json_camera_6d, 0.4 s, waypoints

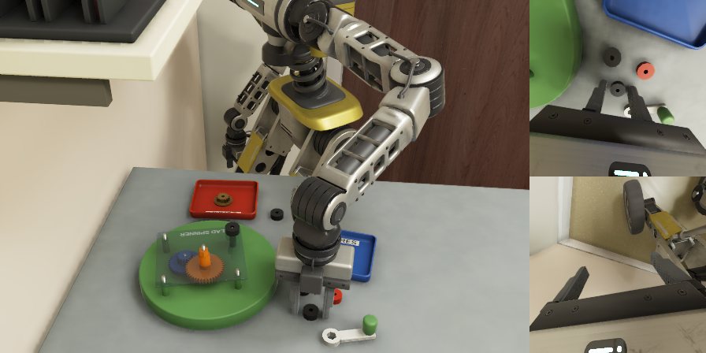R -93 -11 1873, 0 82 58, 45 51 -73, 110. L 74 207 878, -1 82 58, 98 12 -16, 38. Base. Camera 1532, 0 -82 -58
{"right": {"position": [-0.093, -0.011, 1.873], "rotation": [0.891, -0.259, 0.372, 0.453, 0.515, -0.727], "gripper": 0.110}, "left": {"position": [0.074, 0.207, 0.878], "rotation": [0.196, -0.566, 0.801, 0.981, 0.118, -0.157], "gripper": 0.038}, "base": [0.000, 0.000, 0.000]}

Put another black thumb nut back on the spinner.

{"right": {"position": [-0.093, -0.011, 1.873], "rotation": [0.891, -0.259, 0.372, 0.453, 0.515, -0.727], "gripper": 0.110}, "left": {"position": [0.073, 0.209, 0.879], "rotation": [0.197, -0.565, 0.801, 0.980, 0.118, -0.157], "gripper": 0.000}, "base": [0.000, 0.000, 0.000]}
